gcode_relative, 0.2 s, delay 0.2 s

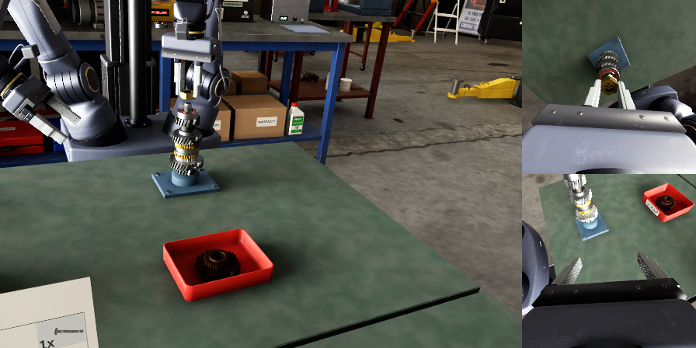R 439 -259 966, 27 72 -64, 94 -35 0, 105. L 452 2 1042, 0 0 -100, -55 -83 0, 29. Base. Camera 1486 -346 1362, -79 43 -43, 43 90 10

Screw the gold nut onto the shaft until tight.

T2 G91 G1 X0.7 Y0.5 Z-0.1 A0.1 B0.1 C0.1 S0.0
